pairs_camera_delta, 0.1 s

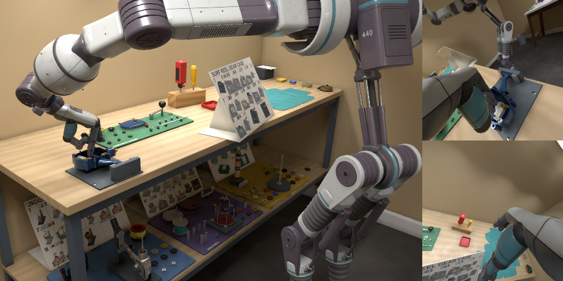R 165 -631 1653, -3 93 37, -43 -35 83, 119, tips 21 -14 152, 30 130 154, 6 130 155. L -395 36 1283, 6 91 40, -93 20 -32, 0, tips 29 -54 100, 26 -60 154, 8 -54 93. Base. Camera 584, 3 -93 -37

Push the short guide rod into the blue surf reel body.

R: position x=+0 y=+0 z=+0 thumb thumb_x=+0 thumb_y=+0 thumb_z=+0 | L: position x=+1 y=+0 z=+0 rotation rx=+0.1 ry=-0.6 rz=+0.3 thumb thumb_x=+0 thumb_y=-1 thumb_z=-1 index index_x=-2 index_y=-9 index_z=+2 middle middle_x=+0 middle_y=+0 middle_z=+0 | base forward=+0 left=+0 turn_left=+0.0
